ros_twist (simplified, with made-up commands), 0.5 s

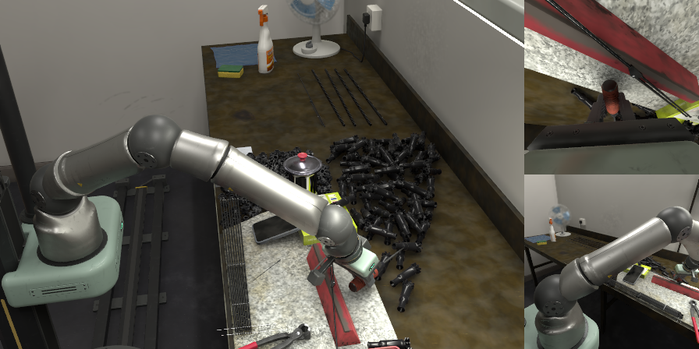R 686 -244 37, 38 27 -88, -58 82 0, 24. Base. Camera 378 -1189 904, 9 85 -52, 99 -14 -5

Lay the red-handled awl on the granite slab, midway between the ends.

twist: {linear: {x: -0.018, y: 0.004, z: 0.105}, angular: {x: 0.00, y: 0.00, z: 0.00}}
gripper: {position: 0.014}
cmd_vel: {linear: {x: 0.000, y: 0.000}, angular: {z: 0.000}}
